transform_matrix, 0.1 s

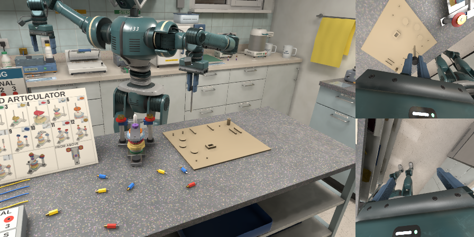R 375 -300 342, 0 0 -100, 0 -100 0, 110. L 336 469 258, -1 0 -100, -15 -99 1, 14. Base. Camera 1299 813 600, -83 -35 -43, -40 92 3
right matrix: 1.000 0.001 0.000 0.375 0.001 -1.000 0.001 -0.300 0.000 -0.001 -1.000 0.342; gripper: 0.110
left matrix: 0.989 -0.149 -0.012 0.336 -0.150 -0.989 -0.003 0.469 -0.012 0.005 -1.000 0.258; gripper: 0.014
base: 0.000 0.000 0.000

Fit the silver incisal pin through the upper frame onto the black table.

right matrix: 1.000 0.001 0.000 0.375 0.001 -1.000 0.001 -0.300 0.000 -0.001 -1.000 0.341
left matrix: 0.986 -0.167 -0.012 0.395 -0.167 -0.986 -0.003 0.440 -0.012 0.005 -1.000 0.269; gripper: 0.000
